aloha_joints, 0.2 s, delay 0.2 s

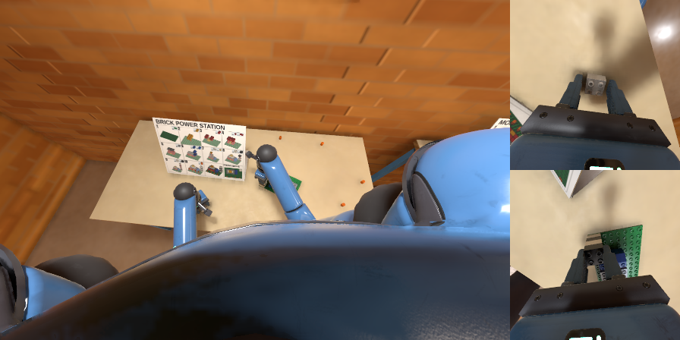R joints -16 -3 112 0 -109 147, 396 -124 822, 0 0 -100, 75 -66 0, 30. L joints -5 -15 112 0 -97 33, 339 194 759, 0 0 -100, -48 88 0, 46. Torso joints 678. Base. Camera 90 -13 1582, 42 -9 -90, -22 -98 0
[-0.081, -0.266, 1.954, 0.001, -1.687, 0.577, 0.49, -0.281, -0.057, 1.958, 0.001, -1.898, 2.573, 0.32, 0.678, 0.000, 0.000, 0.000]

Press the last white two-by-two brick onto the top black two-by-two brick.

[-0.081, -0.266, 1.951, 0.001, -1.684, 0.576, 0.00, -0.282, -0.057, 1.958, 0.001, -1.899, 2.574, 0.43, 0.678, 0.000, 0.000, 0.000]
